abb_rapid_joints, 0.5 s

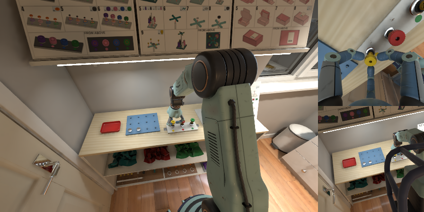R joints 15 26 105 3 42 168, 457 -122 67, 0 0 -100, -100 7 0, 32, tips 0 -25 133, 20 12 132, -21 12 133. Torso joints 288. Base. Head -25 42. Camera 48 175 666, 67 -31 -67, -42 -91 0
MoveAbsJ [14.7,25.7,105.4,2.7,42.0,167.6], vmax, fine, tool0;
g_MoveTo 32.2;
Set_thumb [0.0,-24.7,132.7];
Set_index [20.5,11.8,132.1];
Set_middle [-21.0,11.8,132.7];
Set_torso [287.5];
Set_base [0.0,0.0,0.0];
Set_head [-24.9,41.9];

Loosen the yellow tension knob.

MoveAbsJ [14.7,25.8,105.4,2.7,41.9,167.6], vmax, fine, tool0;
g_MoveTo 21.5;
Set_thumb [0.0,-18.7,132.7];
Set_index [16.5,9.8,133.1];
Set_middle [-16.0,9.8,132.7];
Set_base [0.0,-0.1,0.0];
